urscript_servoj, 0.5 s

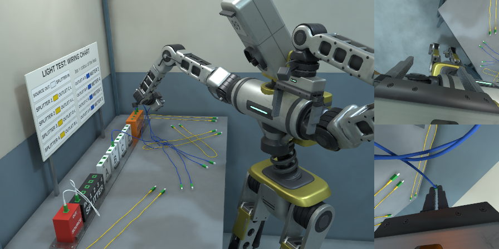R joints -37 117 -44 73 90 -65 6, 66 -786 148, -73 -55 -41, 15 -71 69, 7. L joints 152 57 -82 135 -27 100 -92, 158 176 387, 8 -5 -100, -1 -100 5, 110. Torso joints 449. Base. Camera 792 742 726, -46 -80 -39, -86 51 -3
servoj([-0.6424, 2.0477, -0.7757, 1.2677, 1.5630, -1.1307, 0.0961]) # right
rq_move(238) # right
servoj([2.6584, 1.0018, -1.4363, 2.3553, -0.4633, 1.7511, -1.6072]) # left
rq_move(0) # left
set_torso([0.449])
set_base([0.000, 0.000, 0.0000])

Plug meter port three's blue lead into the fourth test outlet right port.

servoj([-0.6073, 2.1644, -0.6504, 1.3232, 1.7190, -1.2945, 0.8804]) # right
rq_move(254) # right
servoj([2.6580, 1.0028, -1.4361, 2.3548, -0.4631, 1.7515, -1.6077]) # left
set_base([0.000, 0.000, 0.0003])
